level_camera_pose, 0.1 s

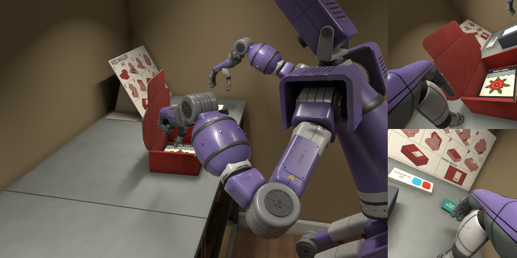R 122 465 1681, 0 100 0, -82 0 57, 72, tips 15 3 125, 21 91 125, 4 91 125, -13 92 122. L -63 421 982, -20 93 32, 49 37 -79, 21, tips 15 -22 125, 15 -73 125, 6 -44 74, -10 -40 66. Base. Camera 1385, 0 37 93, 100 0 0
R531616670500600500418500557072t500500500i500500500m500500500r500500500 L484605495480593532549537421021t500500500i500500500m500500500r500500500 B500500500

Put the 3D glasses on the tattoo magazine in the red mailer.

R530616670500600500418500557073 L484605495480593532549537421022 B500499502
